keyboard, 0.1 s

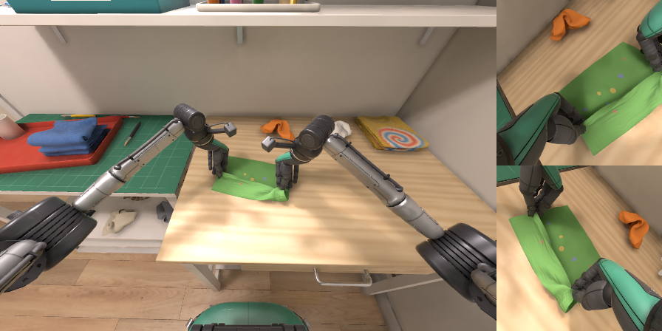R 108 427 310, -1 92 -38, -21 37 90, 0, tips 16 42 124, 22 54 127, 2 49 127, -13 47 122, -28 49 109. L -93 430 367, 0 91 -41, -35 -38 -85, 0, tips 15 -44 123, 22 -52 126, 2 -47 125, -12 -46 122, -27 -49 109. Base. Head 0 36. Camera 458, 0 73 68, 100 0 0

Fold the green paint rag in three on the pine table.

R> f1 w1 thumb -1 -3 3 index 0 3 1 middle 0 1 1 ring 0 1 0 L> thumb 0 4 2 index 0 -2 1 middle 0 -1 0 ring 0 -1 0
